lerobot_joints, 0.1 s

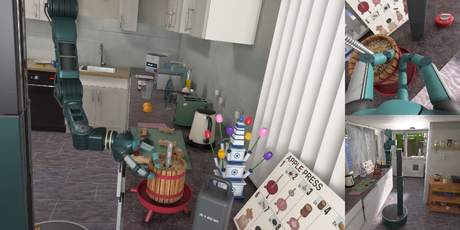R joints 78 24 55 96 -63 41, 371 -528 1017, 65 -57 -51, -73 -27 -63, 7, tips 0 -25 152, 5 3 151, -4 2 152. Torso joints 836. Base. Camera 167 -1250 1452, 31 90 -30, 95 -29 12
{"j1.pos": 77.9, "j2.pos": 24.2, "j3.pos": 55.1, "j4.pos": 96.3, "j5.pos": -63.4, "j6.pos": 41.5, "grip.pos": 5, "thumb_x.pos": 0.0, "thumb_y.pos": -25.0, "thumb_z.pos": 151.9, "index_x.pos": 5.3, "index_y.pos": 3.0, "index_z.pos": 150.9, "middle_x.pos": -4.1, "middle_y.pos": 2.4, "middle_z.pos": 151.5, "t1.pos": 836.2, "forward.pos": 0.0, "left.pos": 0.0, "turn_left.pos": 0.0}

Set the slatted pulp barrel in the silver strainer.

{"j1.pos": 78.1, "j2.pos": 25.2, "j3.pos": 51.3, "j4.pos": 98.4, "j5.pos": -64.1, "j6.pos": 39.2, "grip.pos": 23, "thumb_x.pos": 0.0, "thumb_y.pos": 6.5, "thumb_z.pos": 133.7, "index_x.pos": -28.4, "index_y.pos": -16.8, "index_z.pos": 117.2, "middle_x.pos": 31.3, "middle_y.pos": -18.3, "middle_z.pos": 115.4, "t1.pos": 836.7, "forward.pos": 0.0, "left.pos": 0.0, "turn_left.pos": 0.0}
